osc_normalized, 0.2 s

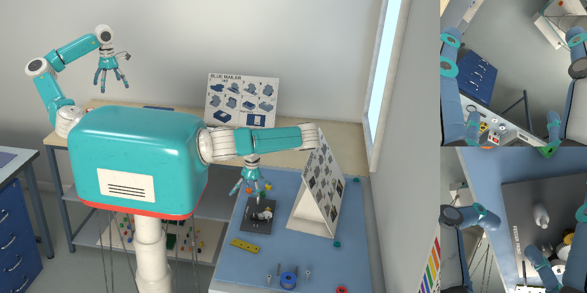R 354 -320 83, -1 1 -100, -78 -63 1, 39, tips 0 -26 111, 94 0 111, 0 26 111, -94 0 110. L 416 308 486, 0 0 -100, 0 -100 0, 126, tips 0 73 123, 73 0 123, 0 -73 123, -73 0 123. Base. Camera -1172 -576 1175, 84 21 -49, 25 -97 0

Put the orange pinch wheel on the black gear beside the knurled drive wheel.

[0.262, 0.066, -0.081, -0.006, -0.008, 0.091, 0.38, 0.000, 0.000, 0.000, 0.000, 0.000, 0.000, 0.000, 0.000, 0.000, 0.000, 0.000, 0.000, 0.000, 0.000, 0.000, 0.000, 0.000, 0.000, -1.00, 0.000, 0.000, 0.000, 0.000, 0.000, 0.000, 0.000, 0.000, 0.000, 0.000, 0.000, 0.000, 0.000, 0.000, 0.000]
